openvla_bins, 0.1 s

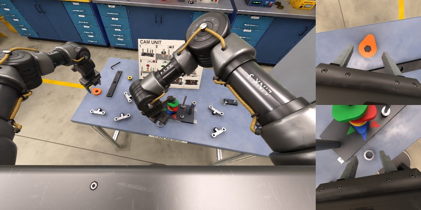R 19 71 655, 21 33 92, 76 53 -36, 56. L -419 -118 805, -23 39 89, 53 -71 45, 74. Base. Head 0 57. Camera 1520, 0 -54 -84

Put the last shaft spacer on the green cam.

127 131 131 128 125 124 129 128 128 128 128 128 128 171 128 128 128 128 128
